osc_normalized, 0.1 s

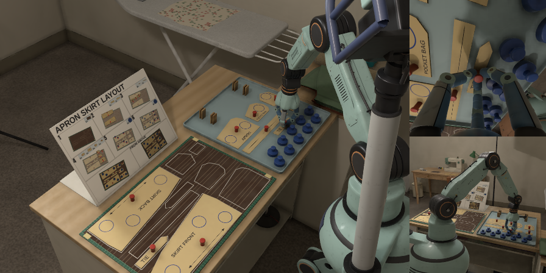R 392 -322 27, 0 0 -100, -97 25 0, 9, tips 0 -11 146, 11 7 146, -11 6 146. Base. Camera -141 919 1126, 45 -60 -67, -80 -60 0

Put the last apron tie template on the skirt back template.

[0.000, 0.000, 0.023, 0.000, 0.000, 0.000, 1.00, 0.000, 0.000, 0.000, 0.000, 0.000, 0.000, 0.000, 0.000, 0.000, 0.000, 0.000, 0.000]
